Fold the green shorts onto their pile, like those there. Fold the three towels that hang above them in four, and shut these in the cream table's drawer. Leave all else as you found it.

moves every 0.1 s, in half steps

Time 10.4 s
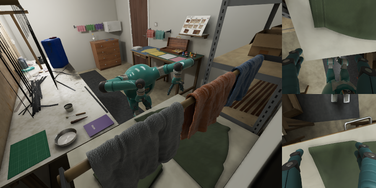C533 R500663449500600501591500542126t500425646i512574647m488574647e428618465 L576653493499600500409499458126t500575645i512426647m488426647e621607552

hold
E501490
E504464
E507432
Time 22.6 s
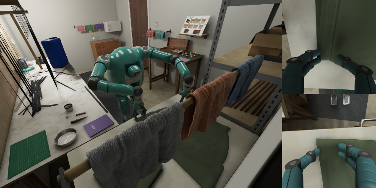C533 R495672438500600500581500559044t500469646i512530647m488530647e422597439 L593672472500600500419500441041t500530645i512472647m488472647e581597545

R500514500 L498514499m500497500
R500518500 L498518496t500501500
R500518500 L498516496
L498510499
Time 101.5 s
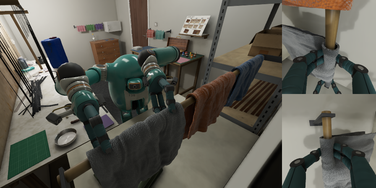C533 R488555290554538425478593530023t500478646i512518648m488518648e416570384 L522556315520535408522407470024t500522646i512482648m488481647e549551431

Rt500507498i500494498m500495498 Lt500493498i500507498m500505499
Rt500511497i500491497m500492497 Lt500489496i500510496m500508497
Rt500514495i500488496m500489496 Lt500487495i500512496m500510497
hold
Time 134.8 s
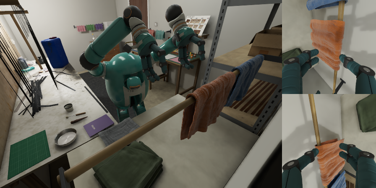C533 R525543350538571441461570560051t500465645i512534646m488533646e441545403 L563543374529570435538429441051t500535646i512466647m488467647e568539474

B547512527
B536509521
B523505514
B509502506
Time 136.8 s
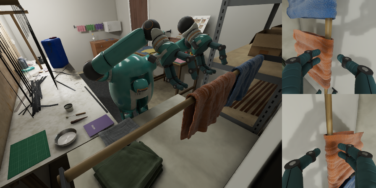C533 R544547343549556433467583545042t500471645i512529646m488529646e451550383 L579547369539555427533417455042t500529645i512471646m488471646e589542472

R501522502476500482500t500504500i500497500m500497500 L496524499478502483500t500501501i500499501m500499501
R501522502475500484500t500499500i500499500m500499500 L496524501477502485500t500497500i500502500m500502500
R502522501477500485500t500501500m500500501 L498524501477502485500t500499500i500501500m500502500
R504520501478500483500i500499500m500499500 L498522499477502485500t500496499i500503499
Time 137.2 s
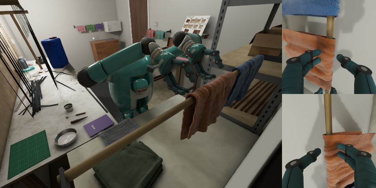C533 R544551343554537425478593530040t500471645i512528647m488529647e444557380 L578552369544537418522407470039t500528645i512472646m488472646e594546476

R502520501478500483500t500502500i500498500m500498500 L500522500477502485500t500499500i500502500m500502500
R500520500477500485500t500504499i500497499m500496499 L498520499477502485500t500496500i500503500m500502500
R501520498477500485500t500501500i500499500m500499500 L501520498477502485500t500501500i500501500
R506520493486500490500m500499500 L504520493486502490500t500501500
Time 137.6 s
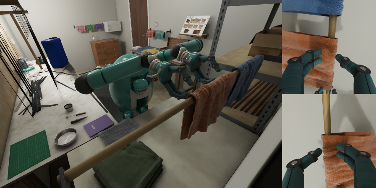C533 R545555343558518420489598515035t500474645i512526646m488526646e440564377 L578556368546518413511402485034t500526645i512474646m488474646e598552477

R513520485 L508520486
R517518478 L515516477
R518516474 L518516474e497506491
R515510477 L517510478
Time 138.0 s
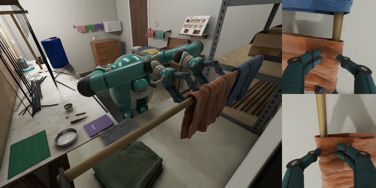C533 R548558339558517420490599514037t500472645i512526646m488526646e442567376 L581558364545517413510401486035t500527645i512474646m488474646e599554475

R511504484 L511502484
R508504486 L513506485i500500501
R508502488 L512504487
R507502490 L510504488t500495499i500503500m500503500
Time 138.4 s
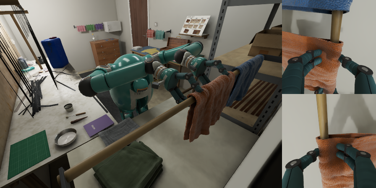C533 R550558337558517420490599514039t500471646i512526646m488526646e443568377 L583558362545517413510401486039t500530646i512474647m488474646e598555475

R507500492t500505499i500497500m500497500 L507502492t500489498i500506499m500506499
R505500491t500509498i500494499m500494499 L507504492t500486497i500508498m500508498
R504500493t500512497i500493498m500493498 L506504493t500488497
R504504495t500509498i500495499m500495499 L506508493t500491498i500503499m500503499
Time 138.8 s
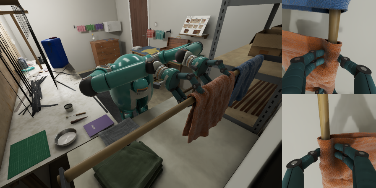C533 R550557336558517420490599514029t500474645i512521645m488521645e444568377 L583557361545516412510401487027t500526645i512481645m488482645e598555474

R504506495t500506499i500498500m500498500 Lt500494499i500499500m500500501
Rt500504500i500500501m500500501 Lt500496500i500498501m500498502
Rt500503500i500501501m500501501 Lt500496500i500497501m500497501
Lt500496500
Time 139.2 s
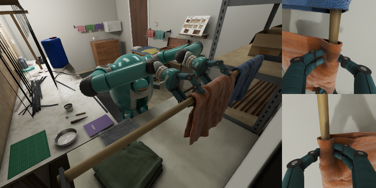C533 R550558335558517420490599514030t500473646i512520646m488520646e445568377 L584557361545517412510401486031t500528646i512480646m488480646e598555474

Ri500501500m500501500 Lt500496499m500498500
Rt500503499i500501500m500501500 Lt500496499
Li500498500
Ri500501500m500501500 L503506497
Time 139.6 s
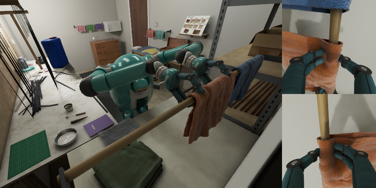C533 R551558335558517420490599514031t500473645i512521646m488521646e445568377 L584558360545517413510401486033t500528646i512478646m488479646e598555474

R501502496t500506499i500499500m500499500 L503504497t500493499i500501500m500501500
R501498496t500509498i500497499m500497499 L503500497t500490498i500504500m500503500
R501494498t500512497i500494498m500494498 L503498497t500486496i500507498m500506498
R501494498t500512497i500494498m500494498 L502498499t500487496m500506498
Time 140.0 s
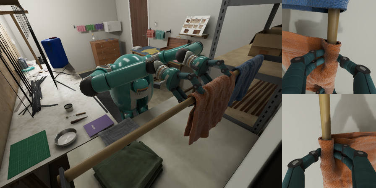C533 R551557335558517420490598514024t500477645i512519645m488519645e445567377 L584557360545517413510401486025t500524645i512482645m488482645e598554474

R500496500i500495499m500495499 L502500501t500488497i500505499m500506499
R500496500t500509497i500495499m500495499 L502500501i500504499
R500496500t500509497
Ri500494499m500494499 Lt500489497i500506499
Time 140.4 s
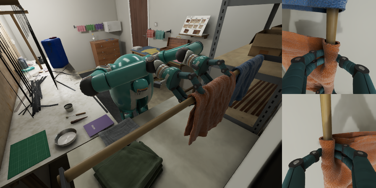C533 R551556335558518420490598515023t500479644i512519646m488519646e445567377 L584556360545517413510402486023t500522645i512482645m488482646e598554474

Lm500506499
Rt500509497 L502502501m500506498
Ri500493498m500492498 Li500507498m500507498
hold
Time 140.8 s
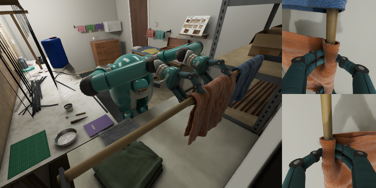C533 R551556335558518420490598514023t500480644i512520646m488520646e445567377 L584556360545517413510402486023t500522645i512482646m488482646e598554474

hold
hold
hold
hold
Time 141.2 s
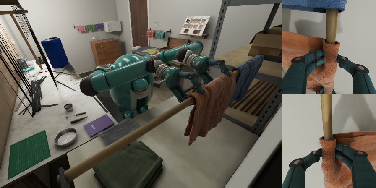C533 R551556335558518420490598514023t500480644i512520646m488520646e445567377 L584556360545518413510402486023t500522645i512482646m488482646e598554474

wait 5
R500500500 L502502501
hold
R499500502 L499502502
hold
R497498503 L499500504t500489496
hold
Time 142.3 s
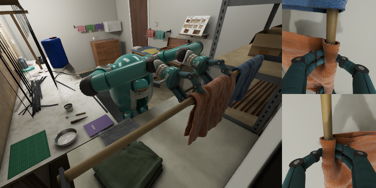C533 R551556335558518420490598514023t500480644i512520646m488520646e445567377 L584556360546518413510402486023t500522645i512482646m488482646e598554474

Ri500492498 L498500506
R496498505 L498500508
R496498507
R496498507 L496500507
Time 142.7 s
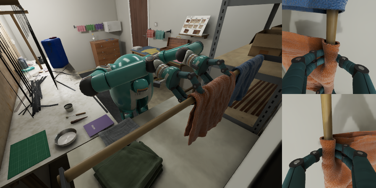C533 R550556335558518420490598514023t500480644i512520647m488520646e445567377 L584556360546518413510402486023t500522645i512482646m488482646e598554474

R495498509 L495500509
R495498509 L495500509
R495498509 L495500509
R496498507 L494500507
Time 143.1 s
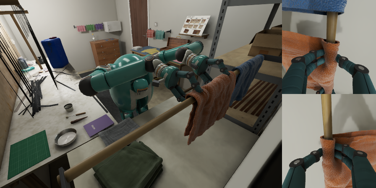C533 R549556336558518420490598514022t500481644i512520647m488520646e444566377 L583556362546517413510402486022t500521645i512482646m488483646e598554475

R496498505t500508498 L494500507
R498498506t500508498
R499500504i500492498m500492498 L497500503t500490497
R499500504t500507498m500492498e496492501 L499500504i500505499m500504499
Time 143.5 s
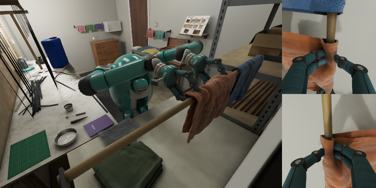C533 R549555338558517420490598514017t500484644i512517646m488517646e443566377 L582556363546517413510402486013t500516644i512485645m488487645e598553475

R498500501t500507498i500492498m500492498 Lt500492498i500505499m500504499
R498500501 L499502502t500493498
R499500502t500506498i500493498m500493498 L499500502i500504499m500503500
R499500502m500493498 L499500502t500493498i500504499
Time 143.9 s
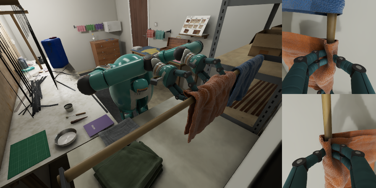C533 R548555339558518420490598514010t500487643i512514645m488514645e443565377 L582555364546517413510402486007t500513643i512488645m488490644e599553476

R499498502t500505498i500494498m500493498 L499500504i500504499m500503500
R498498501 L499500504t500494498i500504499
R497498503t500505499i500495499 L499498504i500505499m500503499
R497498503 L499498504t500495499
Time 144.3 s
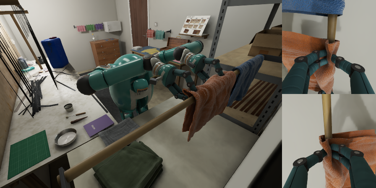C533 R547555339558518420490598514005t500490643i512511645m488512645e442565377 L582556365546518413510402486004t500511643i512489645m488491645e599553476

R499498504i500496499m500494499 L498498506m500503499
R498500506t500504499i500495499 L496498505i500505499
R496500507t500505498m500494498 L496498507t500495498m500504499
R494500505i500495498m500494498 L496498507
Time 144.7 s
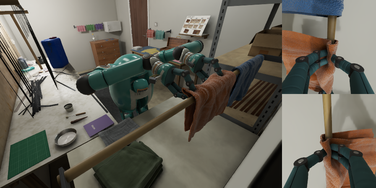C533 R547555341558517420490598514004t500490643i512511645m488511645e441565377 L581555366546518413510402486002t500510643i512490645m488491645e599553477

Rt500506498i500494498 Lt500494498i500505499m500505499
hold
R500500500 Li500505498
Rm500494498 Lt500493498m500505498
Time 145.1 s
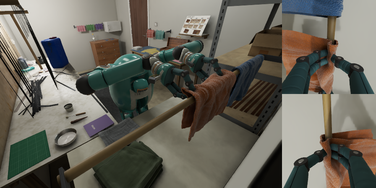C533 R546555341558518420490598514003t500490643i512510646m488511645e441565377 L581555366546518413510402486002t500510644i512491645m488491645e599553477

Li500506498
Lm500506498
Lt500493497
hold
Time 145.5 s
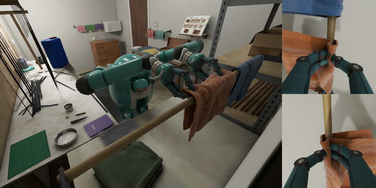C533 R546555341558518420490598514003t500490643i512510646m488510645e441565377 L581555366546518413510402486001t500509644i512491646m488491646e599553477

hold
hold
hold
hold
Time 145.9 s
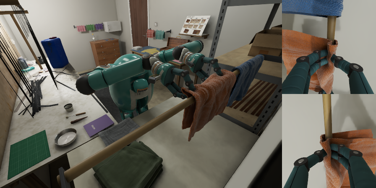C533 R546555341558518420490598514003t500490643i512510646m488510645e441565377 L581555366546518413510402486001t500509644i512491646m488491646e599553477

hold
hold
hold
hold
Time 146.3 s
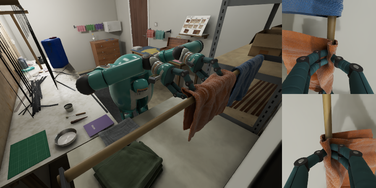C533 R546555341558518420490598514003t500490643i512510646m488510645e441565377 L581555366546518413510402486001t500509644i512491646m488491646e599553477

hold
hold
hold
hold
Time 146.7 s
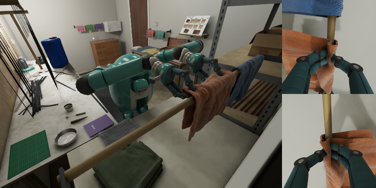C533 R546555341558518420490598514003t500490643i512510646m488510645e441565377 L581555366546518413510402486001t500509644i512491646m488491646e599553477

R497496503501500502500t500509496i500492497m500492497 L497496503501500502500t500490496i500509497m500508497
R496492507507500504500t500516492i500486494m500486494 L496490507507498504500t500483491i500514494m500514494e493482504
R490482512512500508500t500519490i500484493m500484493 L493480510512498508500t500480489i500517492m500516492e488472505
R487474515517500511500m500484493 L489476516517498511500m500517492e484470504
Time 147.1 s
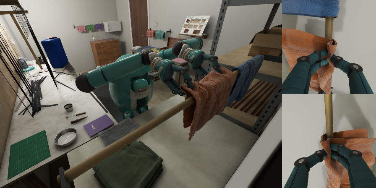C533 R545552342557525422485597520002t500491643i512510645m488510645e441562378 L580552368545525414515403479000t500508644i512492646m488492645e598550478

R483474516521500515500 L489474517521498515500e483470501
R484470518521500515500 L488468519521498515500
R485476516523500515500m500483492 L488474519523498515500
R486470519521500515500 L486470519521498515500
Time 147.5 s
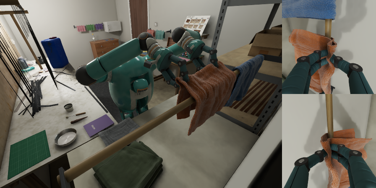C533 R541547346553543427475590535002t500491643i512510646m488510646e443555380 L577547372543543420525410465000t500508643i512492646m488492645e594543478

R484472518521500515500 L487470517521498515500
R487476517519500514500 L489474516519498512500
R490482514514500510500 L490480512514498510500
R493488508510500507500i500484492 L493488508508498507500
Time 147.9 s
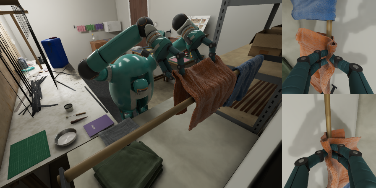C533 R539542350549556433467583545002t500491643i512510646m488510646e446549383 L574542376539556427533417454000t500508643i512492646m488492645e589539476

R497494503
hold
L502498501500500500500
hold
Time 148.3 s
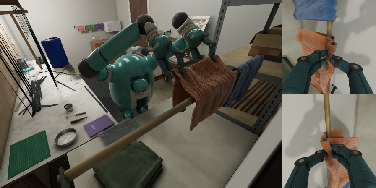C533 R538542350548558434466582547002t500491643i512510646m488510646e447548384 L574542376539557428534418453000t500508643i512492646m488492645e589538476

hold
hold
hold
hold
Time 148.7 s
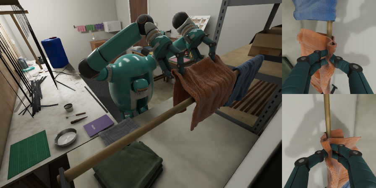C533 R538542350548558434466582547002t500491643i512510646m488510646e447548384 L574542376539557428534418453000t500508643i512492646m488492645e589538476

B498500500
B489500501
B476499502
B461498503
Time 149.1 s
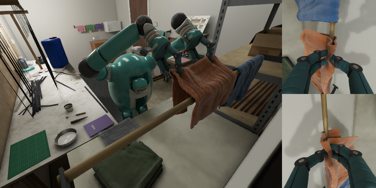C533 R536543354548558434466581547002t500491643i512510646m488510646e444548388 L572543380539558428534419453000t500508643i512492646m488492645e586538480

B449498504
B443498505
B442498505
B445498505
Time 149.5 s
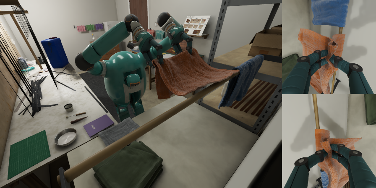C533 R523542377549557435466582546002t500491643i512510646m488510646e433548407 L559542404541557429534418454000t500508643i512492646m488492645e573538501

B453498504
B465498503
B479499502
hold
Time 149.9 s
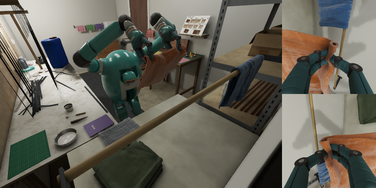C533 R516541389550557435465582545002t500491643i512510646m488510646e424548420 L551541416541557429535418455000t500508643i512492646m488492645e564538515

L508506490
hold
hold
hold
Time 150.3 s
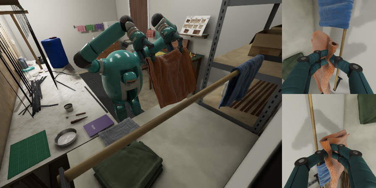C533 R517542387550558435465582546002t500491643i512510646m488510646e425548419 L553542414541557429535418454000t500508643i512492646m488492645e564538515

hold
hold
hold
hold
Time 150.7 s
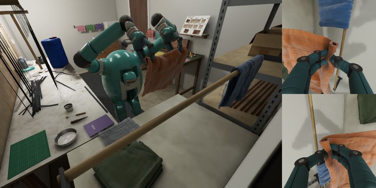C533 R517542387550558435465582546002t500491643i512510646m488510646e425548419 L553542414541557429535418454000t500508643i512492646m488492645e564538515

hold
R499500502 L499500502
hold
R501502498
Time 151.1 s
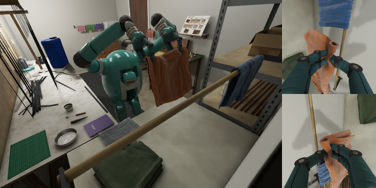C533 R517542388550557435465582546002t500491643i512510646m488510646e424548419 L552542415541557429535418454000t500508643i512492646m488492645e564538515

hold
hold
hold
hold
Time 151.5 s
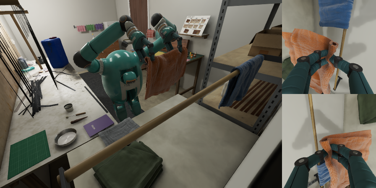C533 R517542388550557435465582546002t500491643i512510646m488510646e424548419 L552542415541557429535418454000t500508643i512492646m488492645e564538515

hold
hold
hold
hold
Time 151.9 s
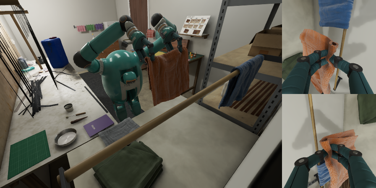C533 R517542388550558435465582546002t500491643i512510646m488510646e424548419 L552542415541557429535418454000t500508643i512492646m488492645e564538515

hold
hold
hold
hold
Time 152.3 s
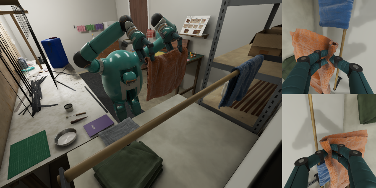C533 R517542388550558435465582546002t500491643i512510646m488510646e424548419 L552542415541557429535418454000t500508643i512492646m488492645e564538515

R501506503502500501500 L499506502502500501500
R501514503503500503500 L501512503503500503500
R503526505507500504500 L503526505507500504500
R504538508508500507500 L504538508509500505500
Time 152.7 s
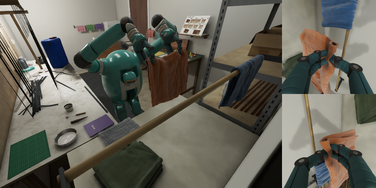C533 R517546389548561437463579549002t500491643i512510646m488510646e425549419 L553546415540560431537421451000t500507643i512492646m488492645e565539515

R505552510512500508500 L505552510512500508500
R504562512513502511500 L506562513515500511500
R506566515515502511500 L508568513515500511500
R506568515517500512500 L508570513515500511500
